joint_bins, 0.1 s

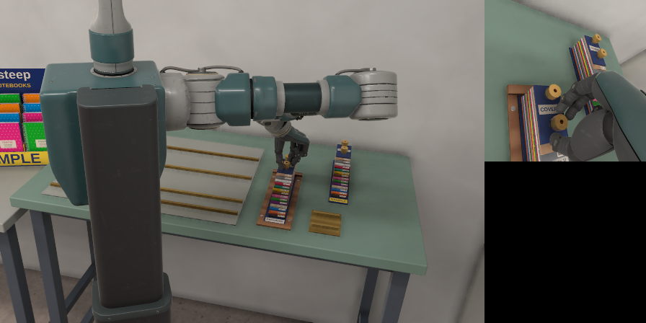R joints 73 103 -101 129 -145 73 -75, 330 -465 82, -1 -1 -100, 47 -88 0, 25, tips 15 27 124, 23 67 125, 6 66 125, -10 40 66, -22 39 60. Torso joints 740. Base. Camera -854 7 768, 84 -24 -48, -25 -97 4

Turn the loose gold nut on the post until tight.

128 128 128 128 128 127 127 67 128 128 128 128 128 128 128 128 128 128 128 128 128 128 128 128 128 128 128
